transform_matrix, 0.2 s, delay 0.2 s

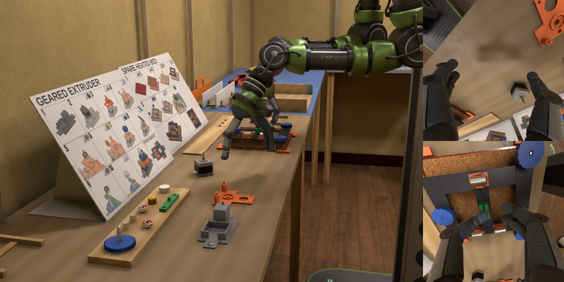R 382 -1 63, -8 0 -100, -100 3 8, 22, tips 0 -18 144, 12 21 147, -12 21 146. L 368 327 77, 1 0 -100, 71 71 1, 122, tips 0 70 146, 12 -69 147, -12 -69 147. Base. Camera 146 1482 444, 26 -93 -28, -97 -26 -2
right matrix: -0.032 -0.996 -0.083 0.382 -0.999 0.032 0.001 -0.001 0.001 0.083 -0.997 0.063; gripper: 0.022; thumb: 0.000 -0.018 0.144; index: 0.012 0.021 0.147; middle: -0.012 0.021 0.146
left matrix: -0.707 0.707 0.007 0.368 0.707 0.707 0.000 0.327 -0.005 0.005 -1.000 0.077; gripper: 0.122; thumb: 0.000 0.070 0.146; index: 0.012 -0.069 0.147; middle: -0.012 -0.069 0.147
base: 0.000 0.000 0.000

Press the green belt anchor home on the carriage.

right matrix: -0.139 -0.986 -0.094 0.375 -0.990 0.140 -0.005 -0.046 0.018 0.093 -0.996 0.090; gripper: 0.084; thumb: 0.000 -0.063 0.144; index: 0.012 0.043 0.147; middle: -0.012 0.043 0.146
left matrix: -0.707 0.707 0.005 0.370 0.707 0.707 0.000 0.328 -0.004 0.004 -1.000 0.076; gripper: 0.121
base: 0.000 0.000 0.001
